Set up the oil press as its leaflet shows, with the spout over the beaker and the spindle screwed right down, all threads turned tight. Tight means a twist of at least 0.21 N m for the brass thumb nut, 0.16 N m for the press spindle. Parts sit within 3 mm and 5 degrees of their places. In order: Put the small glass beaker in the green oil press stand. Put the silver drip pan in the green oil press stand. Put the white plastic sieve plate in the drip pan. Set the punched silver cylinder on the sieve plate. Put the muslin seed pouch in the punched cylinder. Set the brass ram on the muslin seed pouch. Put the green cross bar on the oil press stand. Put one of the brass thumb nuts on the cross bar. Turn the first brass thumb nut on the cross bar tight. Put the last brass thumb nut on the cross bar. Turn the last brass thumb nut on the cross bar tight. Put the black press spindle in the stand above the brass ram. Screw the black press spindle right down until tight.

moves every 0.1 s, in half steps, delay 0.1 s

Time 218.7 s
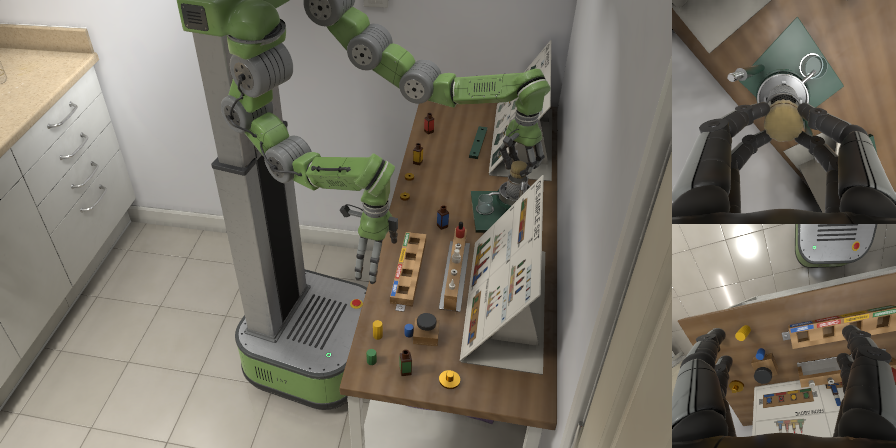C541 R510790559500600500542500591126t518426647i518574647m482574647r482426647e457750611 L615790643500600500433500575030t519522647i518476647m482478646r482521646e547739679

L498498501t500492498i500511497m500508498r500493498
L498498501
hold
hold
hold
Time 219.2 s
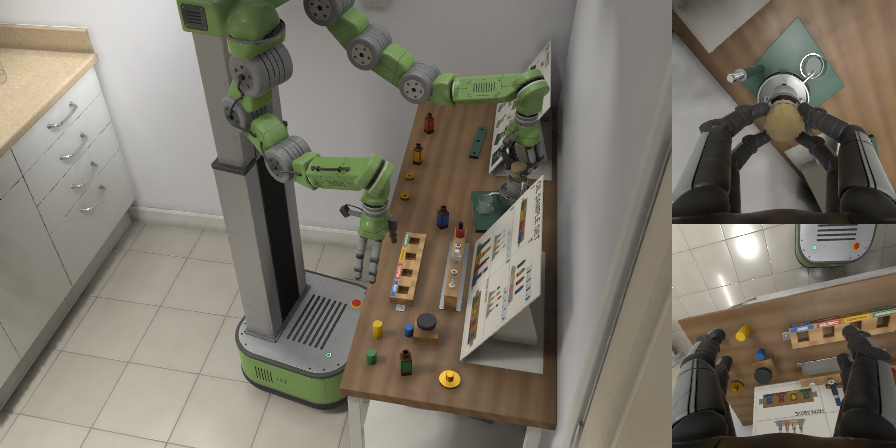C541 R509790559500600500542500591126t518426647i518574647m482574647r482426647e457750611 L615790643500600500433500575030t519522647i518476647m482478646r482521646e547739679

L498502501
L498504501
L496504502
L496504502
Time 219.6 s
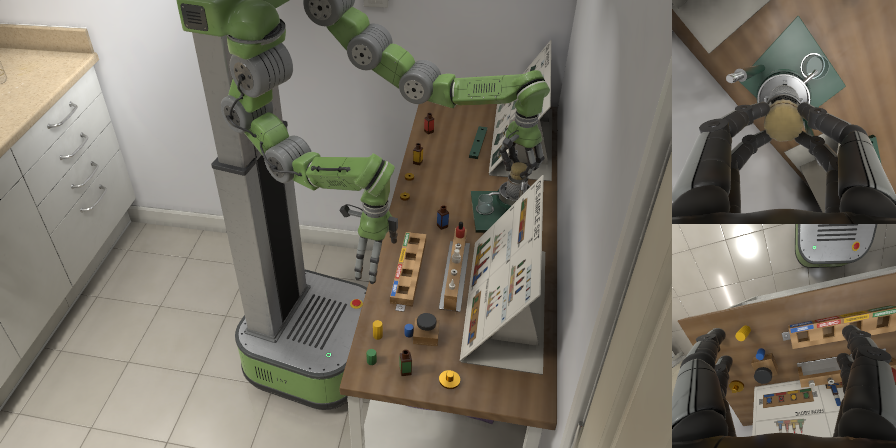C541 R509790559500600500542500591126t518426647i518574647m482574647r482426647e457750611 L615792643500600500433500575030t519522647i518476647m482478646r482521646e547740679

L498508501
L498508501
L497508504
L497510504
